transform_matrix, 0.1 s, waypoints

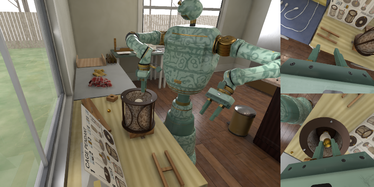R 512 -23 310, -1 0 -100, 90 45 -1, 25. L 484 337 283, 59 -21 -78, -35 -94 0, 47. Base. Camera 1152 499 698, -68 -58 -45, -66 75 2
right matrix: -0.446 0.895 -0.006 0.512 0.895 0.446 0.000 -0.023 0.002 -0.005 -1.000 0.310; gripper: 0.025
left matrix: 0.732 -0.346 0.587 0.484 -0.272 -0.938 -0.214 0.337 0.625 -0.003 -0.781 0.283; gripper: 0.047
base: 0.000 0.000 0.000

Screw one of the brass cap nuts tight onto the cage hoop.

right matrix: -0.523 0.852 -0.001 0.511 0.852 0.523 -0.002 0.000 -0.001 -0.002 -1.000 0.306; gripper: 0.000
left matrix: 0.729 -0.354 0.586 0.484 -0.279 -0.935 -0.219 0.337 0.625 -0.004 -0.780 0.283
base: 0.000 0.000 -0.001
